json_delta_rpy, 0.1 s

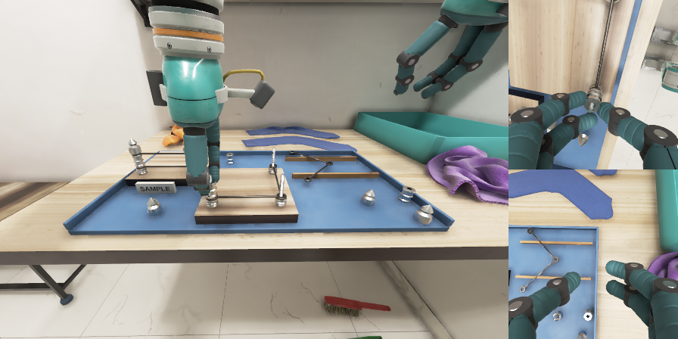R 521 -287 194, 46 3 -89, 8 -100 0, 26, tips 0 -22 146, 12 21 146, -12 21 146. L 402 66 75, 11 7 -99, -99 -12 -12, 4, tips 0 13 145, 12 -14 147, -12 -3 144. Base. Head -1 28. Camera 193 -1 202, 89 -1 -46, -1 -100 0

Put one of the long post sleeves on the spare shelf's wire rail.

{"right": {"position": {"x": -12.0, "y": 2.4, "z": -4.1}, "rotation": {"roll": -1.0, "pitch": 0.5, "yaw": 1.5}, "grip": 0.22, "thumb": {"thumb_x": 0.0, "thumb_y": -0.9, "thumb_z": -0.3}, "index": {"index_x": 0.0, "index_y": 1.4, "index_z": -0.1}, "middle": {"middle_x": 0.0, "middle_y": 1.4, "middle_z": -0.3}}, "left": {"grip": 0.00, "thumb": {"thumb_x": 0.0, "thumb_y": 1.4, "thumb_z": 0.4}, "index": {"index_x": 0.0, "index_y": -2.5, "index_z": 1.0}}}
